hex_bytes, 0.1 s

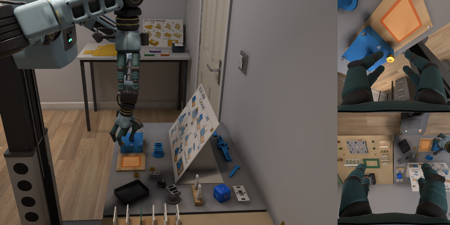R -102 280 804, 0 100 0, -7 0 100, 112, tips 19 -66 131, 19 66 131, -19 66 131, -19 -66 131. L -186 680 1158, -17 98 12, -59 0 -80, 43, tips 19 30 131, 19 -29 131, -19 -29 131, -19 29 131. Base. Camera 1572, 1 43 90, 100 -2 0

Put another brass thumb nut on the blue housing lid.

80080080080080080000080080080080080080080080080080080080086B88280B77D7E15DA9C2800800800800800800800800800800800800800800800
